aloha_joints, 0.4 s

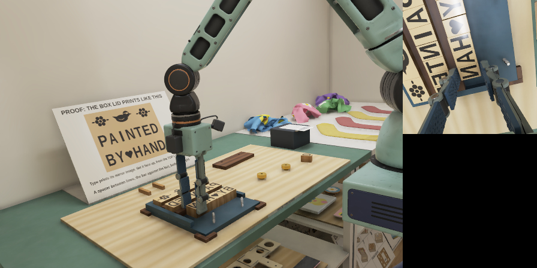R joints -32 29 2 112 -2 39 125, 406 250 57, 0 0 -100, -100 0 0, 38. Torso joints 295. Base. Camera -134 728 379, 70 -68 -22, -71 -70 -8
[-0.550, 0.506, 0.043, 1.958, -0.032, 0.674, 2.181, 0.28, 0.295, 0.000, 0.000, 0.000]

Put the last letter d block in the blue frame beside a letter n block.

[-0.549, 0.479, 0.043, 1.954, -0.029, 0.706, 2.177, 0.27, 0.295, 0.000, 0.000, 0.000]
